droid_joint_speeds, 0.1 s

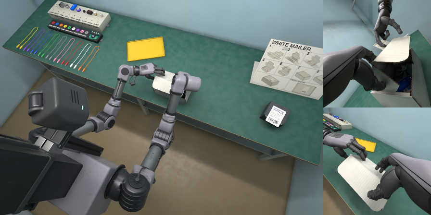R joints 43 -5 90 24 -102 2, 626 -129 193, -16 34 -93, 94 34 -3, 68, tips 15 5 124, 24 88 125, 5 88 125, -11 40 66, -27 38 59. L joints 35 -10 83 50 -71 -54, 664 8 147, 33 -50 -80, -39 70 -60, 58, tips 15 -10 124, 24 -83 125, 5 -83 126, -11 -40 66, -27 -38 59. Torso joints 469. Base. Camera 150 -356 1109, 31 24 -92, 42 -90 -10

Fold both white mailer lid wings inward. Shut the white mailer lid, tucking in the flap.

[-0.22, -0.24, 0.24, -0.42, 0.22, -0.67, 0.29, 0.000, 0.000, 0.000, 0.000, 0.000, 0.000, 0.000, 0.000, 0.000, 0.000, 0.000, 0.000, 0.000, 0.000, 0.000, -0.02, -0.01, 0.02, -0.01, -0.01, 0.01, 0.41, 0.000, 0.000, 0.000, 0.000, 0.000, 0.000, 0.000, 0.000, 0.000, 0.000, 0.000, 0.000, 0.000, 0.000, 0.000, 0.000, 0.000, 0.000, 0.00]
